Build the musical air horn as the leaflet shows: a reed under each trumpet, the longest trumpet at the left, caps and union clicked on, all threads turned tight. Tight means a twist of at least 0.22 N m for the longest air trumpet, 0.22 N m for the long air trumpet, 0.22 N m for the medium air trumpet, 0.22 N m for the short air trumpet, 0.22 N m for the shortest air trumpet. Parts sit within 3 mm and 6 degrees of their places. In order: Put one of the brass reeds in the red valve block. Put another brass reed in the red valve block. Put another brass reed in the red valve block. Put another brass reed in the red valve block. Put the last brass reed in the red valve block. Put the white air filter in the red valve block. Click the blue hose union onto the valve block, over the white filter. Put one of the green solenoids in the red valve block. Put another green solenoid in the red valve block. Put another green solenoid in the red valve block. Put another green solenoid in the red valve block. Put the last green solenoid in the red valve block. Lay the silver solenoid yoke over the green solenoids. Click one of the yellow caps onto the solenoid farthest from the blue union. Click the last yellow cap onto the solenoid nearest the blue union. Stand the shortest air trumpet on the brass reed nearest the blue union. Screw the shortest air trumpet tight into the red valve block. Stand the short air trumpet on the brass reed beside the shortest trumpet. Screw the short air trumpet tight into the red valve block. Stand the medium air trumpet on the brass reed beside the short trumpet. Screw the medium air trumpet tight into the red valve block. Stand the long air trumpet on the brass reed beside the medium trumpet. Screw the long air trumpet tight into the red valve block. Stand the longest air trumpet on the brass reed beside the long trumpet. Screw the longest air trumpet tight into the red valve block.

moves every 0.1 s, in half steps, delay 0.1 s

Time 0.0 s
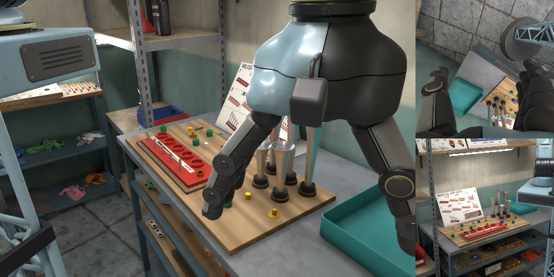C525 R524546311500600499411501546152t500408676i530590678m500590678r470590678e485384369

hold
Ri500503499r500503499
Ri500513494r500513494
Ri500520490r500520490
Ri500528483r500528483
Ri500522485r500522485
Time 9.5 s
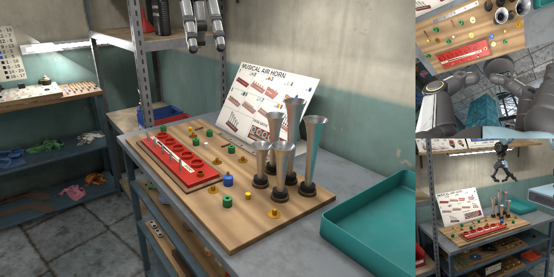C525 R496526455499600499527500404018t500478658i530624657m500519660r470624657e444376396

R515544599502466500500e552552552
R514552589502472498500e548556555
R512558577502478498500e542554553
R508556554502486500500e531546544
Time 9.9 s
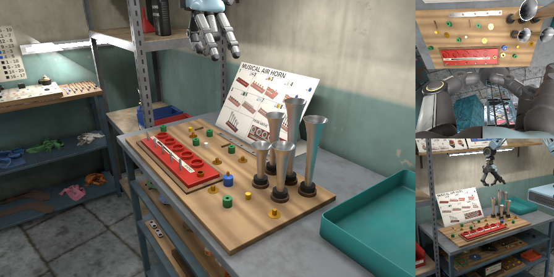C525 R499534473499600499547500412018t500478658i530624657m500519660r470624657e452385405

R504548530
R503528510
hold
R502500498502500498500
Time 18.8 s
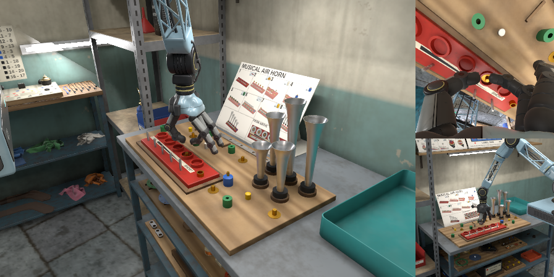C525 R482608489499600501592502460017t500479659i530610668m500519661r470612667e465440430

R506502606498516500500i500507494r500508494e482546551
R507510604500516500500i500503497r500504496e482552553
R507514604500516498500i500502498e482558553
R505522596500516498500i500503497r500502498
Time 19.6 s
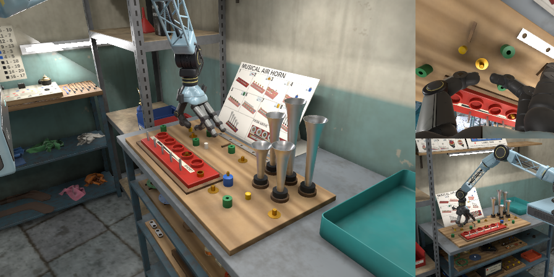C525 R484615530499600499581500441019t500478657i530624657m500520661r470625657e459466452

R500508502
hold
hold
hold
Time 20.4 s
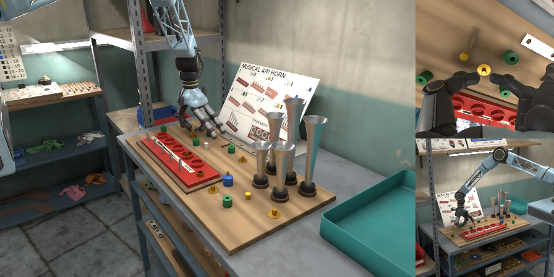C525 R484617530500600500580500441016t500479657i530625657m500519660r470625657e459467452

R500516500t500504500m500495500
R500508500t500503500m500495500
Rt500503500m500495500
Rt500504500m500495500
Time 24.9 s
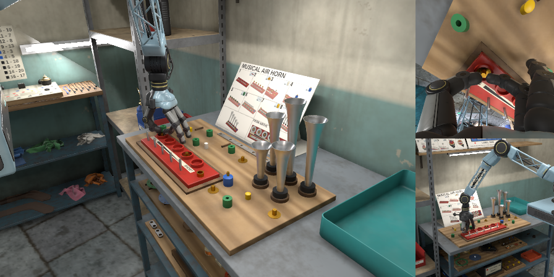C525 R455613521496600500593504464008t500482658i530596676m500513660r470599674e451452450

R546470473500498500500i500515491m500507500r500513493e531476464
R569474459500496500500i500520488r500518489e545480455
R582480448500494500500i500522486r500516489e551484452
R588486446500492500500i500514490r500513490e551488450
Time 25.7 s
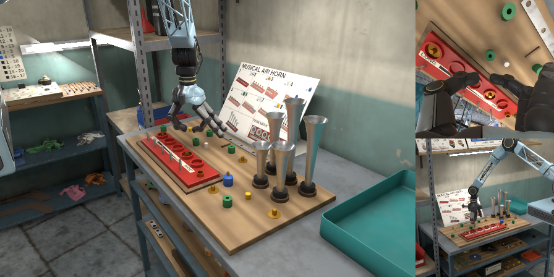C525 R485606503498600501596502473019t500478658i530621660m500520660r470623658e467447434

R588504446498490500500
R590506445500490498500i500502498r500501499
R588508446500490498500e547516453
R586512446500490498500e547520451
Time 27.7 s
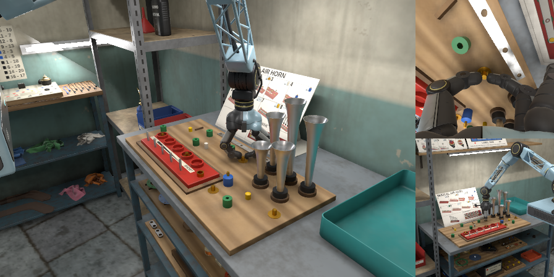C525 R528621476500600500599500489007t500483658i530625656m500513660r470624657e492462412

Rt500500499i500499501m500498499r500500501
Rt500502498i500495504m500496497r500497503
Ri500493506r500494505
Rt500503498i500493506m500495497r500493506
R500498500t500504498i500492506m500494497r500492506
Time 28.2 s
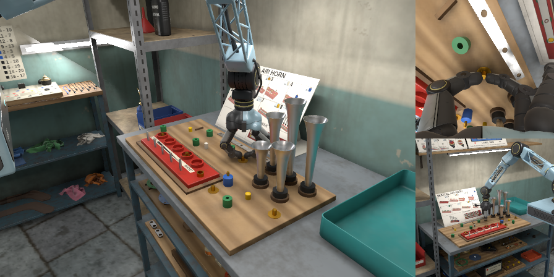C525 R528620476500600500599500489005t500484658i530621660m500512660r470622659e492462412

R498484500i500492506r500492506
R494470500t500505498i500492506m500493497r500492506
R480460505t500505497i500492505m500492496r500492505
R463458509i500492505r500492505
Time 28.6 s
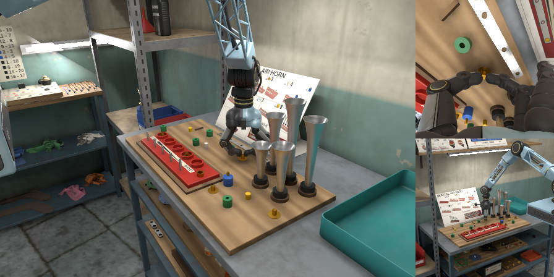C525 R527616477501600501599499489004t500484658i530611668m500512660r470612667e490457412

R439458518i500492505r500492505
R422462524i500492505r500492505e463454517
R408470527r500492504
R406476525
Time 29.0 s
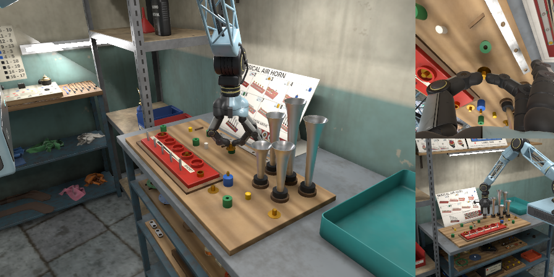C525 R513608481501600501599499489004t500484658i530601674m500512660r470602673e482447416

R404482527i500499500r500496502
R402490529r500496502
R402496529
R404500527i500497501e455486539
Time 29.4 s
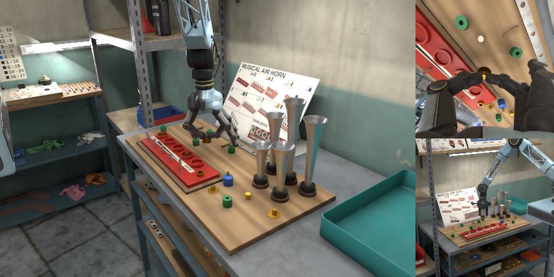C525 R493605487501600501599499489004t500484658i530599675m500512660r470596676e471440424

R410508527e461494539
R419518522
R445524516i500498501
R467526508
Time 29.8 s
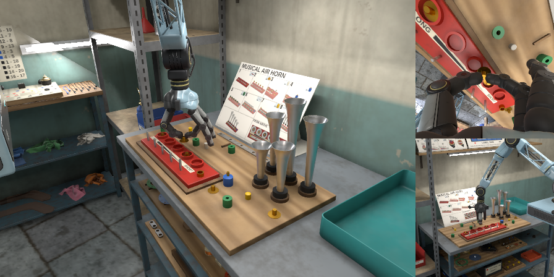C525 R474607492501600501599500489004t500484658i530596676m500512660r470595677e463440433

R488516503
hold
hold
hold
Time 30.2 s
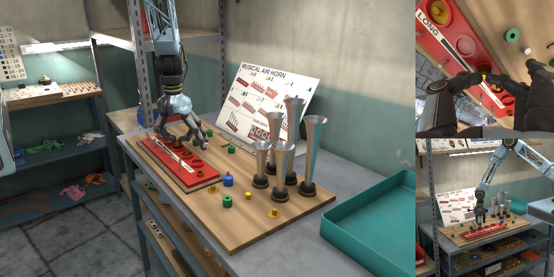C525 R472610493500600500599500489004t500484658i530595676m500512660r470594677e462442435

R500506500
R500512500
R500514500
R500516500
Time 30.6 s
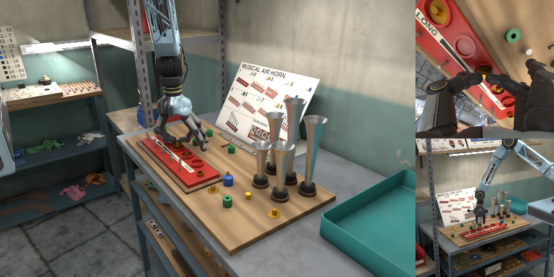C525 R472612493500600501599500489004t500484658i530595676m500512660r470594677e462443435

R498516500
R498516500
hold
hold
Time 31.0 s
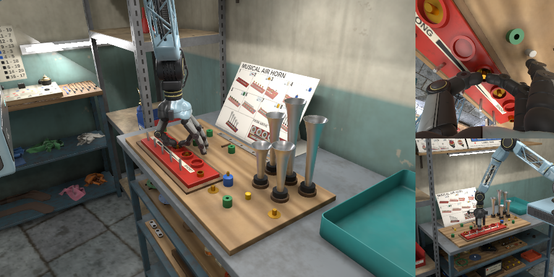C525 R472615493500600500599500489004t500484658i530595676m500512660r470594677e462445437

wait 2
Rt500504498m500494497
Rt500501499m500498499
Rt500499500m500501500
R502496498
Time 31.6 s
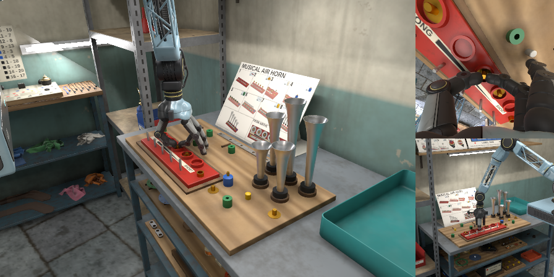C525 R472615493500600501599500489005t500484658i530595676m500512660r470594677e462445437

R502484496t500498500m500502500
R503472492500502500500t500498500i500504498m500503500r500504498
R514468471498512500500t500495500i500515492m500506500r500516491
R524470450498528500500t500495500i500519489m500507500r500520488
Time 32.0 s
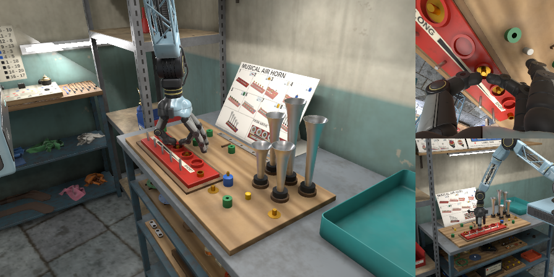C525 R472611492500600501599500488009t500482658i530597675m500514660r470596676e462441434

R533476435500546500500i500519488m500505500r500516490e505464462
R535484427500558500500t500498500i500515489r500514490e506468466
R535490427500564500500i500511492r500510492
R535494429500564500500i500507494r500509493
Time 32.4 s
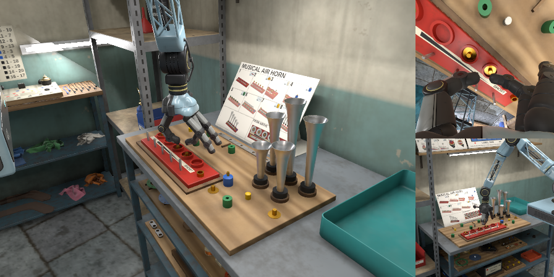C525 R479607478501600500589500454019t500478658i530619662m500520660r470618663e462434427

R533498433500564500500
R533500433500564500500
R531502436498564500500
R531504436498564500500
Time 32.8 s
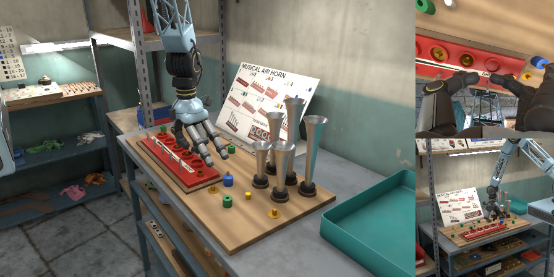C525 R486606463500600501557500418019t500477658i530624657m500520660r470625657e463431424

R531506436500564500500
R533508435500564500500
R531512436500564500500e521504480
R531516436498564500500e523508480
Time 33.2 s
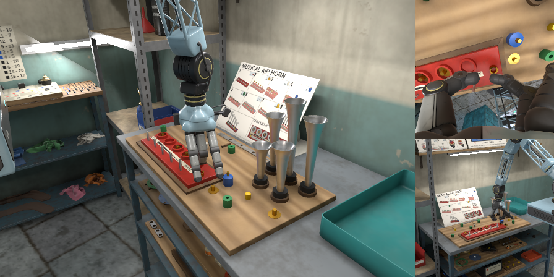C525 R493608450500600501512501401019t500477658i530624657m500520660r470625657e466431420

R531520436498562500500
R530526440500556500500
R523532454500538500500
R516532471500520500500
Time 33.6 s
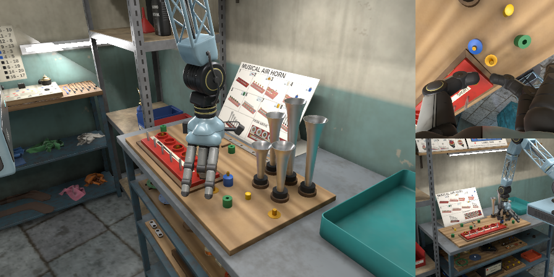C525 R499612438500600500472500404019t500477658i530624657m500520660r470625657e470433416

R507520485
R502506496
hold
hold
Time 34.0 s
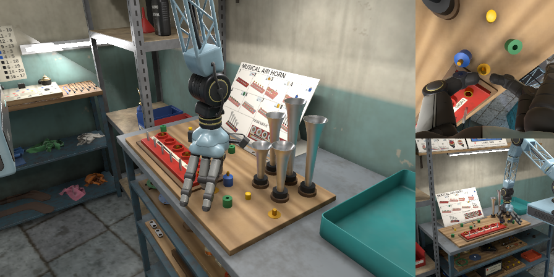C525 R501616434500600500464500407019t500477658i530624657m500520660r470625657e474436416

R502512500t500502500m500498500
R502522500t500505500m500495500
R502522500t500505500
R500512502t500505500m500495500
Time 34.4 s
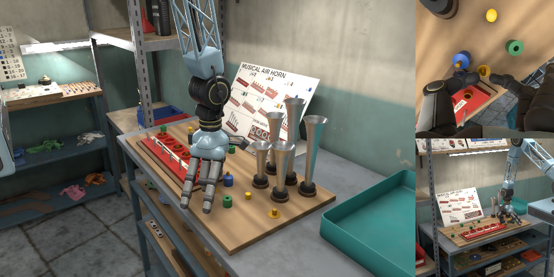C525 R501620434500600500464500407014t500480658i530624657m500517660r470625657e476439417

R498504500500500498500t500504500m500495500
Rt500503500m500495500
Rt500504500m500495500
Rt500500499m500498499
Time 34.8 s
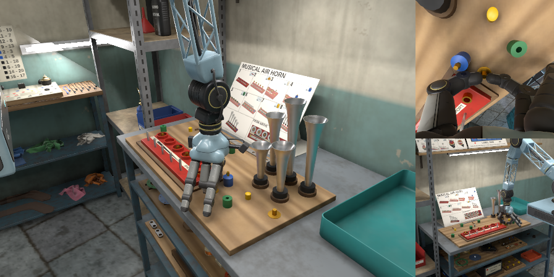C525 R501621434501600500464500407006t500484658i530624657m500513660r470625657e475440417

Rt500501498i500497503m500496497r500496503
Rt500502498i500493506r500493506
Rt500504498i500493506m500495497r500493506
R500498500i500492506m500494498r500492506
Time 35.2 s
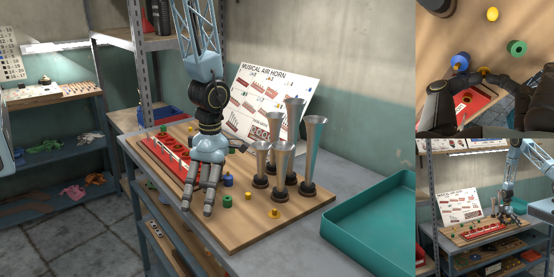C525 R501621434501600500464500407005t500484658i530619662m500511660r470619662e475440418

R500484502i500492506m500494497r500492506
R498466506t500505497i500492506m500493496r500492506
R490454523500498500500i500492505m500492496r500492505
R479452544498496500500i500492505r500492505
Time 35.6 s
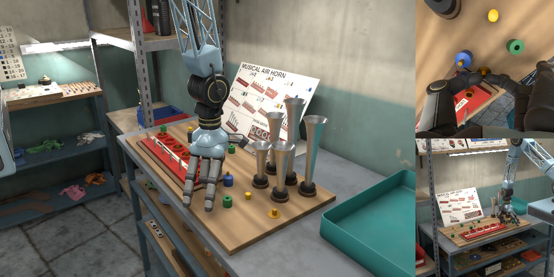C525 R500615436501600500465501406004t500484658i530610669m500511660r470610669e472435417

R471458570498492500500i500493504r500493504
R462468587500488500500i500492504r500493504e451482540
R463482593500488500500e457496543
R464496587500488502500i500494503r500495503
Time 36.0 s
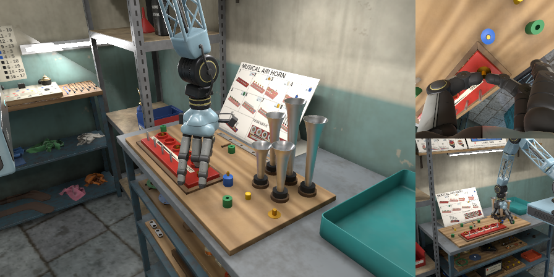C525 R493607453501600500472500404004t500484658i530600674m500511660r470601674e461431426

R471512568500490502500i500494503r500496502
R481520543500494500500
R491516519
hold
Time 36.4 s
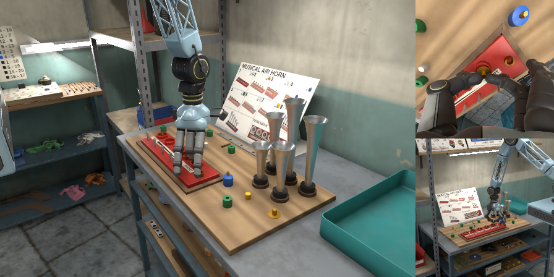C525 R489611463500600499476499403004t500484658i530595676m500511660r470597676e457434433

Rr500499500
hold
Rr500498500
R502504502
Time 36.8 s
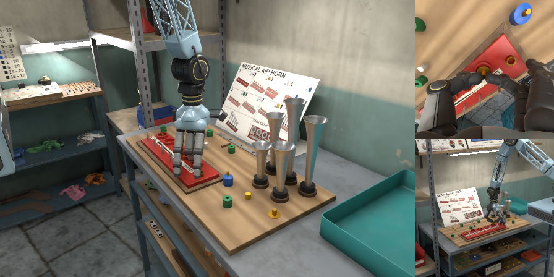C525 R489611463500600500476500403004t500484658i530595676m500511660r470595676e457434432

R502510502
R502514500
R500514500
R500514500
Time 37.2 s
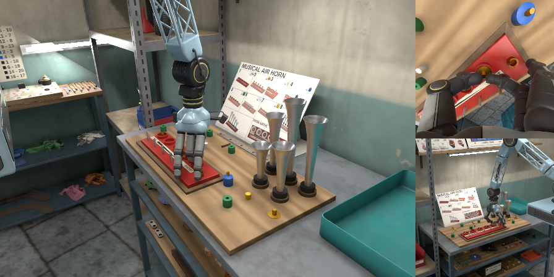C525 R489613463500600500476500403004t500484658i530595676m500511660r470595676e458437434

R500514500
R500510500
hold
hold
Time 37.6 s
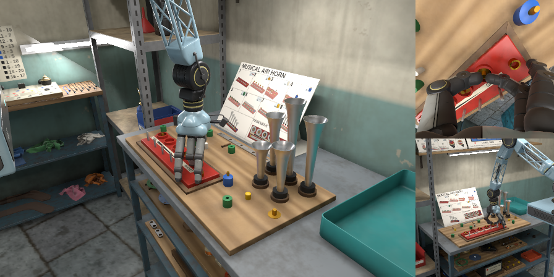C525 R489615464500600499476499403004t500484658i530596676m500511660r470595676e459438435

hold
Rt500503499i500499500m500496498
R500500500t500499500i500500501m500499500
R500498500i500500501m500501500
R500496498502500500500i500499500
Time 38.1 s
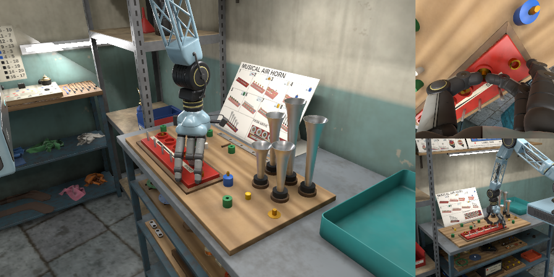C525 R489615464500600499476499403005t500483658i530597676m500511660r470595676e459438435

R500482496502494500500t500498500i500501499m500502500
R498464494500486502500m500503500r500502499
R493442480500468502500t500495500i500511494m500506500r500511495
R489432463500450502500t500495500i500517490m500507500r500516491
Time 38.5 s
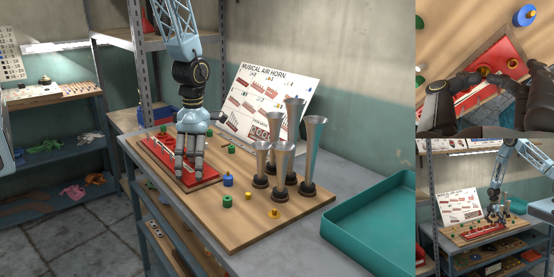C525 R489611463500600500481500402008t500482658i530597675m500513660r470595676e458435432

R488438447500440504500t500497500i500516490r500521488
R490452439500436506500i500516489r500518488e522454420
R495466436498436506500i500512491r500513491e527466424
R497472436498436504500i500508493r500506495e523474432
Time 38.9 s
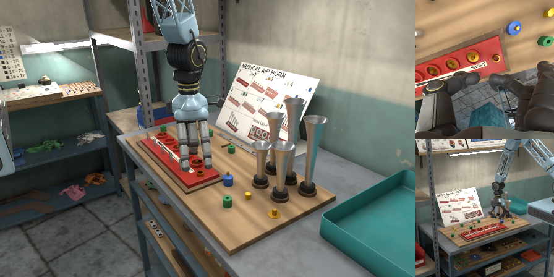C525 R486598451498600499528500404018t500478658i530618663m500520660r470620661e460421414

R500478438498436504500i500504496r500504496e522480438
R504484440496436504500e522484442
R508488441496436504500
R510490443496436504500i500501499
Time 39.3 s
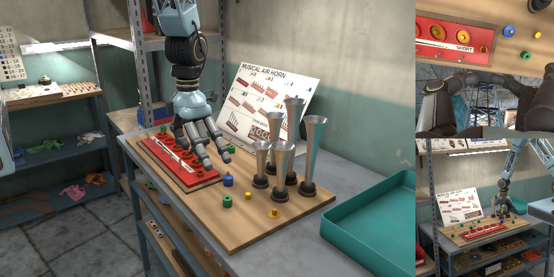C525 R486594440497600497566499424019t500478658i530624658m500520660r470622660e463418405

R510492443496436502500r500503497
R514496445496438502500
R516498449496438502500r500503497
R518498449496436502500r500503497e517498461
